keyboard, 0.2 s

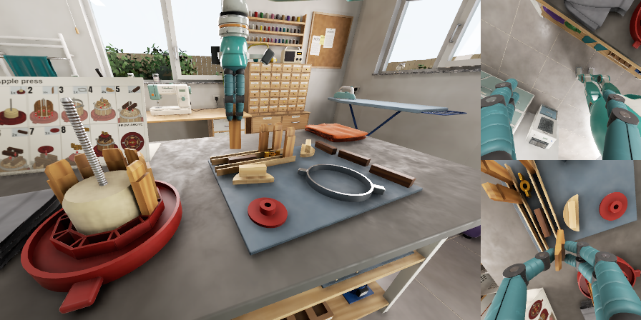R -15 67 402, -1 100 5, 5 5 -100, 8, tips 0 -13 144, 12 13 146, -12 12 147. L -402 -111 -232, 0 100 0, 74 1 67, 126, tips 0 75 145, 12 -74 147, -12 -74 147. Base. Head -42 26. Camera 1070, 0 44 90, 100 0 0

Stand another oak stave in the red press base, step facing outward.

R> a48 r14 s18 e9 x8
